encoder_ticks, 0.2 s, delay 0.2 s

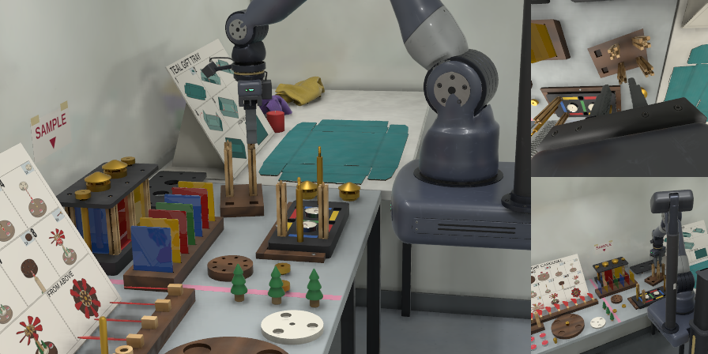R joints 14 36 91 0 54 -29, 484 -107 154, -1 1 -100, 25 -97 -1, 33. Torso joints 536. Base. Camera 36 1616 620, 23 -93 -30, -97 -23 -3
2211,2454,3087,2052,2657,1714,33,536,0,0,2048

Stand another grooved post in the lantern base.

2216,2461,3080,2048,2655,1708,33,536,0,0,2048
